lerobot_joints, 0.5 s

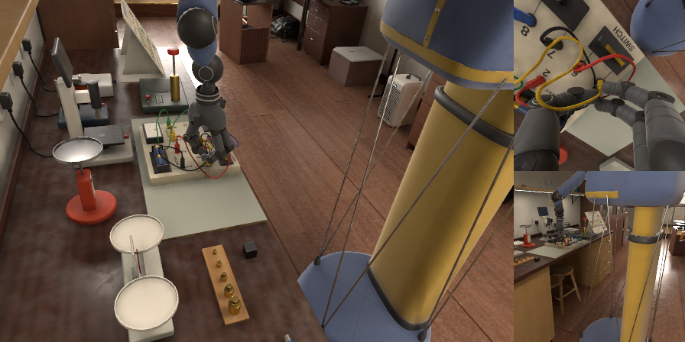R joints 85 29 -126 108 -54 -15 29, 616 -135 830, 0 1 -100, -73 69 0, 0, tips 0 -10 157, 15 13 159, -15 3 158. Torso joints 892. Base. Camera 733 730 1431, -24 -77 -59, -97 23 9
{"j1.pos": 85.4, "j2.pos": 29.2, "j3.pos": -125.6, "j4.pos": 107.9, "j5.pos": -54.3, "j6.pos": -15.0, "j7.pos": 28.5, "grip.pos": 0, "thumb_x.pos": 0.0, "thumb_y.pos": -9.9, "thumb_z.pos": 157.3, "index_x.pos": 15.2, "index_y.pos": 13.0, "index_z.pos": 159.0, "middle_x.pos": -15.2, "middle_y.pos": 3.1, "middle_z.pos": 157.8, "t1.pos": 892.1, "forward.pos": 0.0, "left.pos": 0.0, "turn_left.pos": 0.0}

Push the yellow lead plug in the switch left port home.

{"j1.pos": 86.1, "j2.pos": 29.0, "j3.pos": -125.1, "j4.pos": 108.7, "j5.pos": -55.2, "j6.pos": -14.7, "j7.pos": 29.5, "grip.pos": 8, "thumb_x.pos": 0.0, "thumb_y.pos": -20.5, "thumb_z.pos": 158.6, "index_x.pos": 15.2, "index_y.pos": 17.9, "index_z.pos": 160.0, "middle_x.pos": -15.2, "middle_y.pos": 18.2, "middle_z.pos": 160.0, "t1.pos": 892.1, "forward.pos": 0.0, "left.pos": 0.0, "turn_left.pos": 0.0}
